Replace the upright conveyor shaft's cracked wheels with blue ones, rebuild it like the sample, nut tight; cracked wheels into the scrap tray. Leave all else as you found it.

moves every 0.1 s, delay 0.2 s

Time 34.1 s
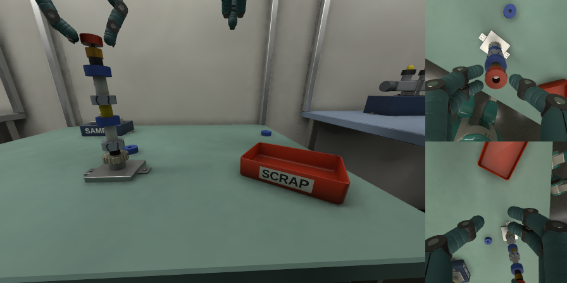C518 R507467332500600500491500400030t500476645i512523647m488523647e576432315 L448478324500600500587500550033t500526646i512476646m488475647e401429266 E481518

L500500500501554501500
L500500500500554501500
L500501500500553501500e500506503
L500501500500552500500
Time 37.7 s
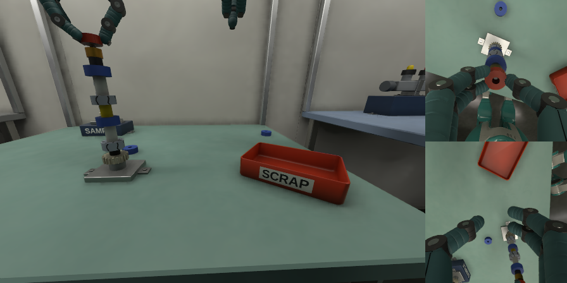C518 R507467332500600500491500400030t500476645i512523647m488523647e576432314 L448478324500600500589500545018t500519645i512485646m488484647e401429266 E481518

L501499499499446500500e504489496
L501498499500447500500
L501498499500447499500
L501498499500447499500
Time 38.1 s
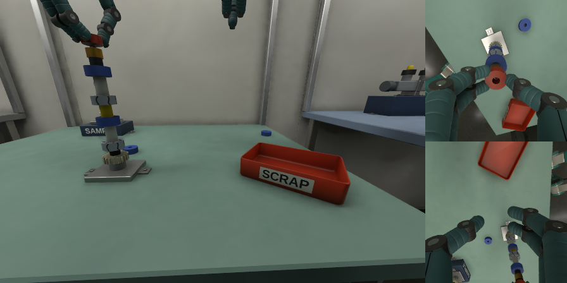C518 R507467332500600500491500400030t500476645i512523647m488523647e576432314 L448478324500600500530500596018t500520646i512485646m488484647e402426265 E481518

L501498500499446499500
L502498500499446499500e507489497
L502498500499447499500
L502498500500447500500
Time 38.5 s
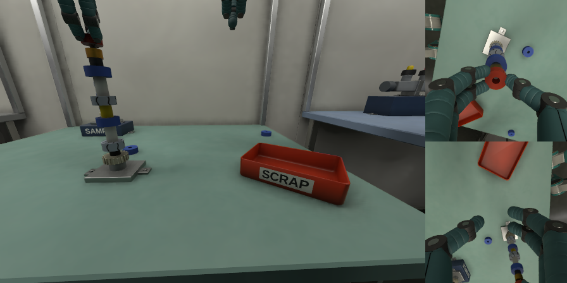C518 R507467332500600500491500400030t500476645i512523647m488523647e576432314 L448478324500600500452500588018t500519646i512485646m488484647e403423263 E481518

L501498500500447500500
L501498500499447499500e508488495
L501498500499447499500
L502498501499447500500
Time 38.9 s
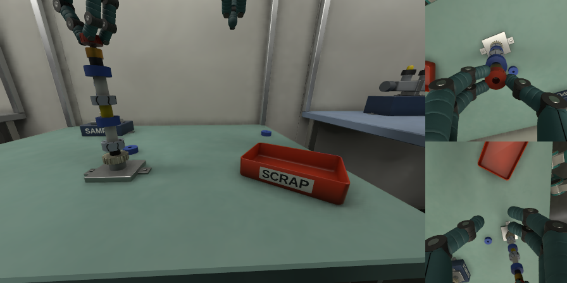C518 R507467332500600500491500400030t500476645i512523647m488523647e576432314 L448478324500600500404500528018t500519646i512485646m488484647e405418261 E481518

L501498501500450500500
L501498500500468499500
hold
hold
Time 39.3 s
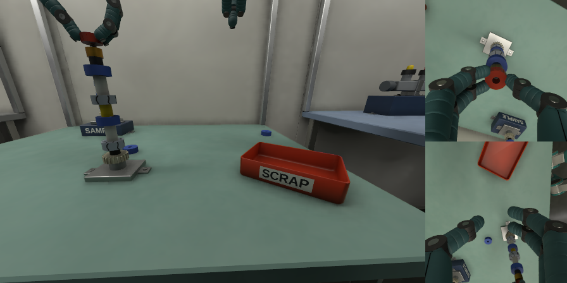C518 R507466332500600500491500400030t500476645i512523647m488523647e576432315 L448477324500600500410500456018t500520646i512485646m488484647e409413260 E481518

hold
Lt500485494i500510496m500512496
L500499500t500495499i500503499m500504499
Lt500501500i500499500m500499500
L501500501500503500500t500502500i500498500m500498500
L501501501501522501500t500503500i500497500m500497500
L500501500501542501500t500503500i500496500m500496500
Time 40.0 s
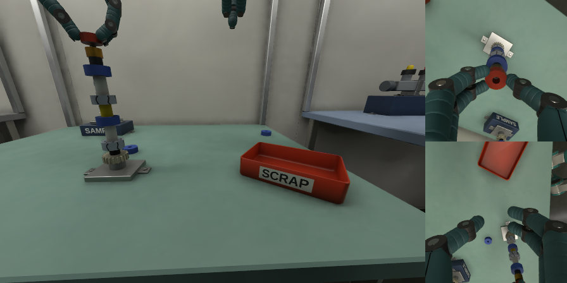C518 R507467332500600500491500400030t500476645i512523647m488523647e576432315 L448477324500600500412500453020t500521646i512484647m488484647e409413259 E481518

L499501500500551501500t500505499i500492500m500492499
L499501500500552500500t500505499m500494499e494509504
L500501500501553500500t500502500
L500500499501554501500t500499500
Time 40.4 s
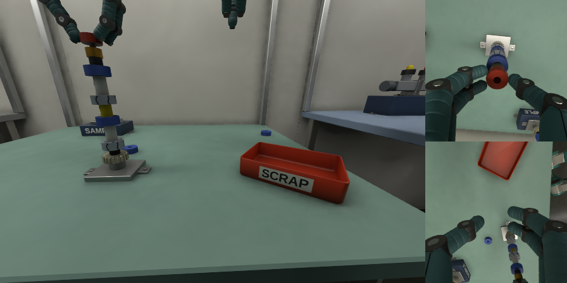C518 R507467332500600500491500400030t500476645i512523647m488523647e576432315 L448477324500600500400500502029t500525646i512480647m488479647e407416261 E481518

L500500499501553501500
L500500500501553500500
L500500500501553500500e496507503
L500500500501553501500
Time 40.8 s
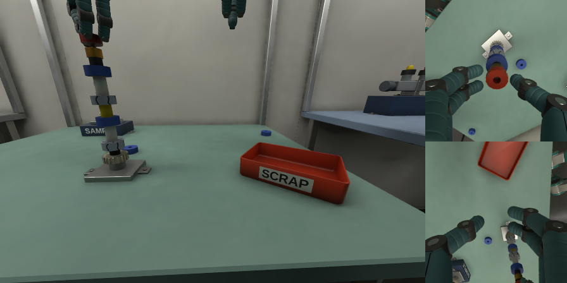C518 R507467332500600500491500400030t500476645i512523647m488523647e576432315 L448478324500600500432500573035t500527646i512475647m488475646e404420262 E481518

L500500500501553501500
L499501500500553501500
L499500501501552501500
L500500500501553500500e498506503
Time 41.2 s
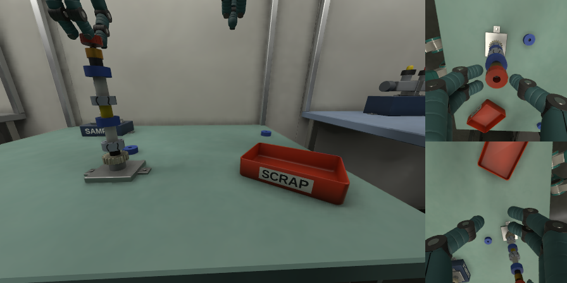C518 R507467332500600500491500400030t500476645i512523647m488523647e576432315 L448478324500600500505500600034t500526646i512475647m488475646e402424264 E481518

L500500500501553500500
L500500500501553501500
L500500500500553501500
L501500500500554501500
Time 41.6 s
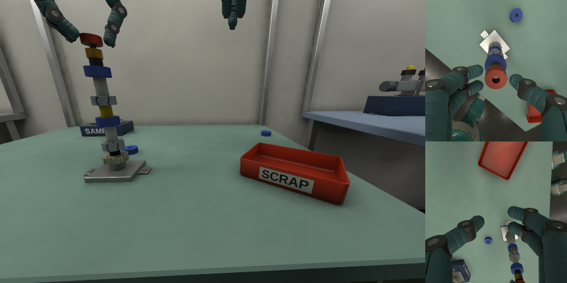C518 R507467332500600500491500400030t500476645i512523647m488523647e576432315 L448478324500600500574500567034t500526646i512475647m488475646e401428265 E481518

L500500500501553500500e499505502
L500500499501553500500
L500499500501553501500
L500500500501553501500
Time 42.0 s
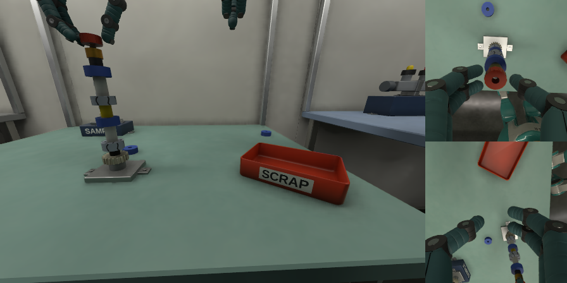C518 R507467332500600500491500400030t500476645i512523647m488523647e576432315 L448478324500600500600500494034t500526646i512475647m488475646e400431267 E481518

L500500500500553501500
L500500500500553501500e500504502
L500500500500553500500
L500500500500554500500
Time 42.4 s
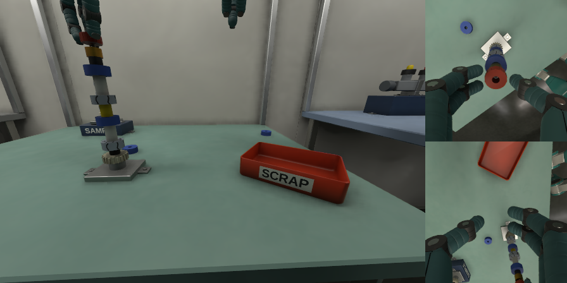C518 R507466332500600500491500400030t500476645i512523647m488523647e576432315 L448477324500600500566500424034t500526646i512475647m488475646e400435268 E481518

L500501500501554500500
L500500500501549501500
L500500500500531501500
L500500500500511500500
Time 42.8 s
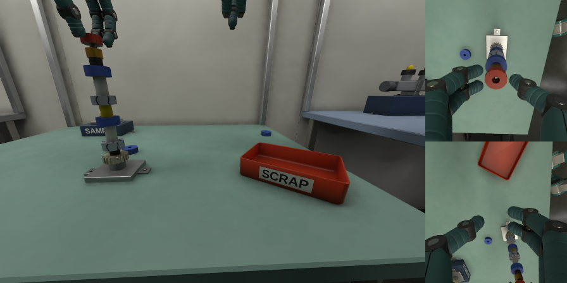C518 R507467332500600500491500400030t500476645i512523647m488523647e576432315 L448478324500600500492500400034t500526646i512475647m488475646e399438269 E481518

L500500500
L500500500500500500500
Lt500495500i500504500m500504500
Li500505500
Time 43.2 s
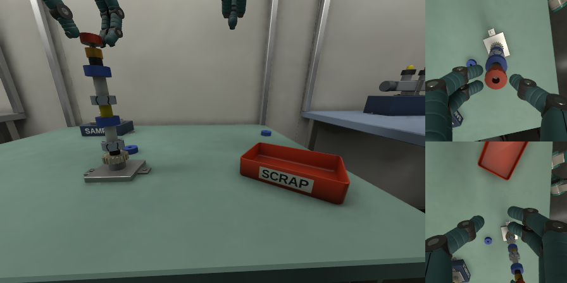C518 R507467332500600500491500400030t500476645i512523647m488523647e576432315 L448478324500600500465500406034t500526646i512475647m488475646e399439270 E481518

Lt500495500i500505500m500504500
Lt500495500i500505500m500505500
Lt500495500i500505500
Lt500499500i500505500m500504500
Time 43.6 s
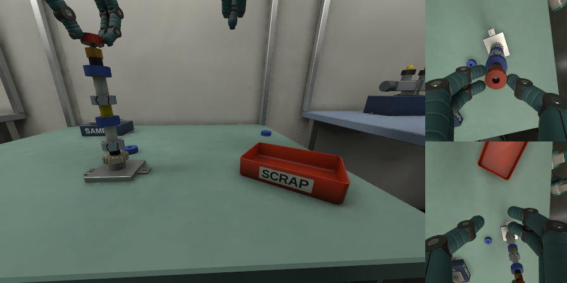C518 R507467332500600500491500400030t500476645i512523647m488523647e576432315 L448478324500600500465500406025t500522646i512480647m488479646e400439270 E481518

Li500505500m500505500
Lt500494498i500503499m500502499
Lt500486495i500508497m500507497
Lt500479491i500512494m500511495
Lt500478491i500514494m500513495
Lm500513495
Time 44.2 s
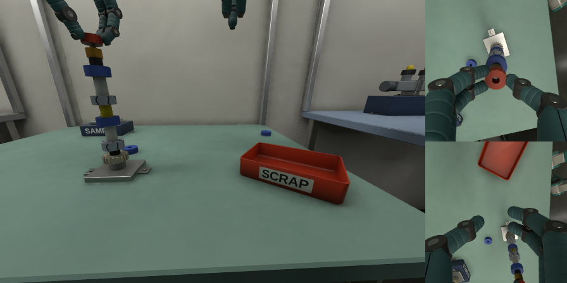C518 R507467332500600500491500400030t500476645i512523647m488523647e576432315 L448478324500600500465500406019t500519646i512484647m488483646e400439270 E481518

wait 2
L500499501500496500500t500480492
L500499501500478500500e501494498
L500499501500458500500
L500499501500448499500
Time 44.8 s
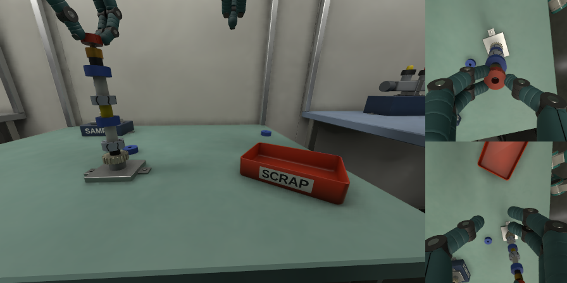C518 R507467332500600500491500400030t500476645i512523647m488523647e576432315 L448478324500600500470500404018t500518645i512484646m488483646e400439270 E481518

L500499501500447499500
L500500501499446499500e501492497
L500500501499447500500
L500499500500447500500
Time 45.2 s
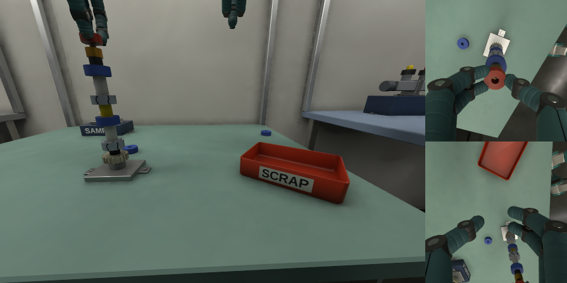C518 R507467332500600500491500400030t500476645i512523647m488523647e576432315 L448478324500600500543500410017t500518645i512484646m488483646e400436269 E481518

L500500500500447500500
L500499500500447499500e501491496
L500500500499447499500
L500500500499447499500
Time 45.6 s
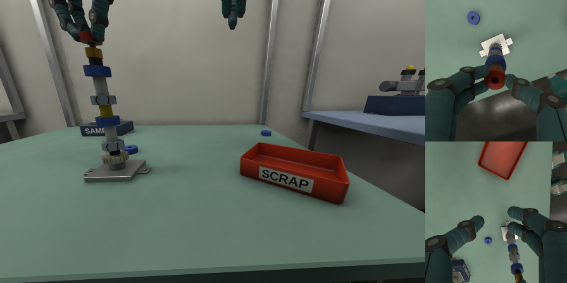C518 R507467332500600500491500400030t500476645i512523647m488523647e576432315 L448478324500600500595500468017t500518645i512484646m488483646e400433268 E481518

L500500500499447500500
L499499500499447500500e502491496
L500499499500447500500
L500499499500447499500
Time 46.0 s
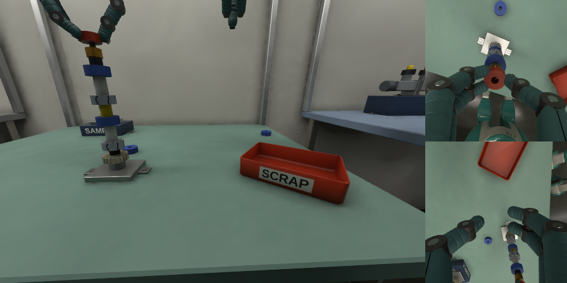C518 R507467332500600500491500400030t500476645i512523647m488523647e576432315 L448477324500600500589500545017t500518645i512484646m488483646e401430266 E481518

L500500500499446499500e503490496
L500500500499446499500
L500499500499448500500
L500500500499447500500
